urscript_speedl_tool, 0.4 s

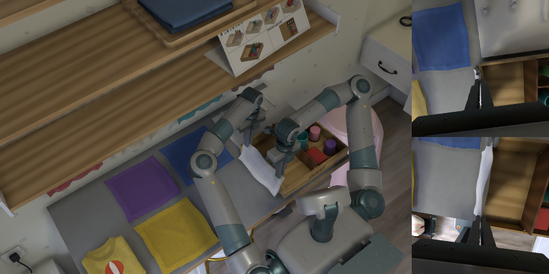R 170 1468 977, -6 100 -5, 82 8 56, 5. L 54 1468 1143, -7 100 -5, 82 9 57, 5. Base. Camera 1588, -7 78 63, 100 8 0

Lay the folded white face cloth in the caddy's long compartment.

speedl(in_tool([0.000, 0.097, 0.016, -0.04, 0.02, 0.00]), a=5) # right
rq_move(255) # right
speedl(in_tool([0.001, 0.098, 0.015, -0.04, 0.01, 0.00]), a=5) # left
rq_move(255) # left
set_base([0.000, 0.000, 0.000])
